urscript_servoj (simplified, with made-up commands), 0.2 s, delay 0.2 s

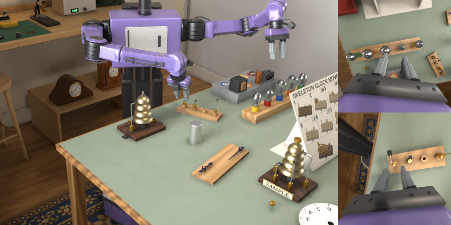R joints 95 4 82 84 93 87 -95, 377 136 83, -33 24 -91, 58 81 0, 34. L joints 100 104 110 107 46 129 -32, 375 557 259, 29 6 -96, 20 -98 0, 38. Torso joints 734. Base. Camera 2053 -203 917, -87 15 -47, 15 99 3
right: servoj([1.6561, 0.0647, 1.4340, 1.4726, 1.6204, 1.5248, -1.6508])
right: rq_move(163)
left: servoj([1.7437, 1.8226, 1.9231, 1.8661, 0.8009, 2.2473, -0.5670])
left: rq_move(152)
set_torso([0.734])
set_base([0.000, 0.000, 0.0000])

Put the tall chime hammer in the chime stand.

right: servoj([1.6448, 0.0665, 1.4279, 1.4801, 1.6111, 1.5049, -1.6426])
